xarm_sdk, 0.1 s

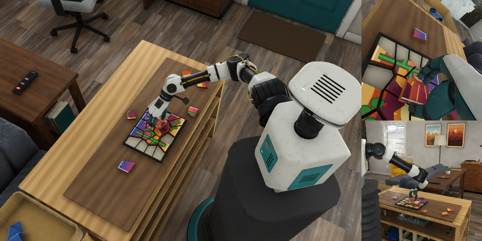R 353 -475 79, 9 5 -99, 81 57 11, 43, tips 15 16 124, 23 75 125, 6 72 125, -10 43 56, -22 42 51. Base. Camera 442 377 1428, -13 -52 -84, -98 21 2
arm.set_servo_cartesian([352.8, -475.3, 79.1, 173.9, 0.6, 125.0])
arm.set_gripper_position(378)
arm.move_thumb(15.2, 16.0, 124.3)
arm.move_index(23.5, 75.1, 125.3)
arm.move_middle(6.2, 72.2, 125.5)
arm.move_ring(-9.9, 42.9, 55.8)
arm.move_little(-21.8, 41.6, 50.8)
base.move(0.0, 0.0, 0.0)

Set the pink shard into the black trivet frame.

arm.set_servo_cartesian([329.5, -522.7, 75.8, 172.7, 0.4, 127.7])
arm.set_gripper_position(250)
arm.move_thumb(16.1, 28.1, 122.4)
arm.move_index(22.9, 69.2, 124.7)
arm.move_middle(6.1, 67.4, 124.2)
arm.move_ring(-10.0, 42.2, 55.9)
arm.move_little(-21.4, 41.6, 50.8)
base.move(0.1, -0.1, 0.0)
